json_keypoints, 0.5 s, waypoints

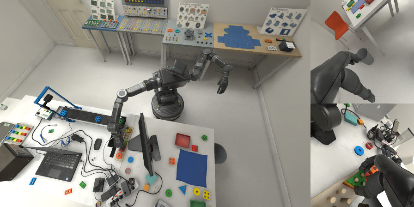R 597 -611 56, 0 0 -100, 100 4 0, 45, tips 15 17 124, 24 76 125, 7 76 126, -10 42 56, -22 42 51. L 247 471 73, 1 0 -100, -91 42 0, 96, tips 15 12 123, 21 -106 124, 4 -106 125, -13 -107 122, -28 -104 102. Base. Camera 842 -332 1163, -46 7 -88, 22 98 -3
{"right": {"points": [597.1, -611.6, 175.9, 564.8, -612.7, 55.9, 629.3, -610.0, 55.9], "thumb": [14.9, 16.6, 124.4], "index": [24.3, 76.2, 125.5], "middle": [6.6, 76.0, 125.7], "ring": [-9.9, 42.4, 56.2], "little": [-21.7, 41.5, 51.0]}, "left": {"points": [246.6, 471.0, 193.4, 194.7, 495.7, 73.1, 299.8, 446.7, 73.6], "thumb": [15.0, 12.0, 123.1], "index": [21.1, -105.7, 124.2], "middle": [4.0, -106.2, 125.3], "ring": [-12.5, -106.9, 121.5], "little": [-28.1, -104.4, 102.2]}, "base": [0.0, 0.0, 0.000]}

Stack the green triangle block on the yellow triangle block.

{"right": {"points": [596.9, -611.7, 175.8, 562.2, -612.9, 55.8, 631.4, -610.0, 55.8], "thumb": [15.0, 13.9, 124.5], "index": [24.6, 79.1, 125.5], "middle": [7.0, 78.7, 125.7], "ring": [-10.2, 41.8, 56.3], "little": [-21.3, 41.5, 51.0]}, "left": {"points": [246.5, 470.9, 193.3, 194.6, 495.8, 73.1, 299.7, 446.8, 73.5]}, "base": [0.1, 0.0, 0.000]}
